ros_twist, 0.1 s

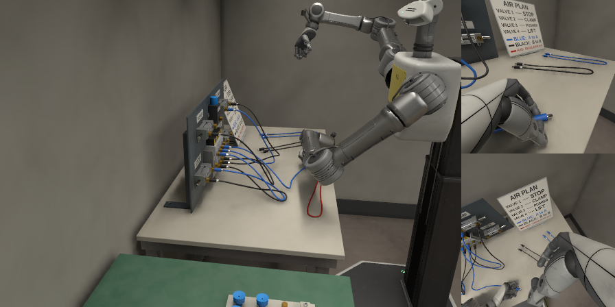R 464 -496 464, -14 74 -66, 60 -47 -65, 11, tips 17 31 122, 18 71 123, 7 47 80, -11 43 71. L 391 -247 2, -27 -49 -83, -88 48 0, 0, tips 18 -38 121, 19 -62 122, 7 -48 71, -11 -44 63. Base. Camera 471 1555 759, 16 -91 -37, -99 -17 0

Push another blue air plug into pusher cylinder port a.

right_twist: {linear: {x: 0.000, y: 0.000, z: 0.000}, angular: {x: 0.00, y: 0.00, z: 0.00}}
right_gripper: {position: 0.012}
right_thumb: {thumb_x: 0.000, thumb_y: 0.000, thumb_z: 0.000}
right_index: {index_x: 0.000, index_y: 0.000, index_z: 0.000}
right_middle: {middle_x: 0.000, middle_y: 0.000, middle_z: 0.000}
right_ring: {ring_x: 0.000, ring_y: 0.000, ring_z: 0.000}
left_twist: {linear: {x: 0.004, y: 0.000, z: 0.039}, angular: {x: 0.00, y: 0.02, z: 0.08}}
left_gripper: {position: 0.000}
left_thumb: {thumb_x: 0.001, thumb_y: -0.005, thumb_z: -0.010}
left_index: {index_x: 0.000, index_y: 0.000, index_z: 0.000}
left_middle: {middle_x: 0.000, middle_y: -0.010, middle_z: -0.010}
left_ring: {ring_x: 0.000, ring_y: -0.008, ring_z: -0.016}
cmd_vel: {linear: {x: 0.000, y: 0.000}, angular: {z: 0.00}}
